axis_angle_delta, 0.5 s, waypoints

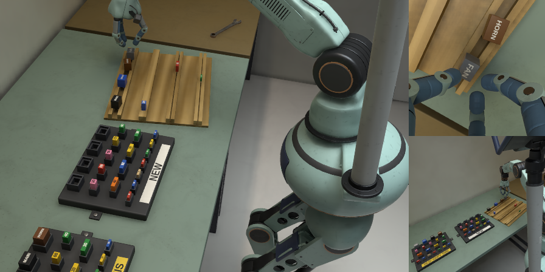R 587 -243 82, 0 1 -100, 98 19 0, 21, tips 0 -28 146, 12 7 147, -12 7 147. Base. Camera 150 1034 864, 10 -75 -65, -98 -19 7

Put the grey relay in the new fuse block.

position: 0.1 -0.1 -1.3; rotation: -0.76 -0.62 -0.16 0.4; thumb: 0.0 0.0 0.0; index: 0.0 0.0 0.0; middle: -0.1 0.0 0.0
base: 0.0 0.0 0.0
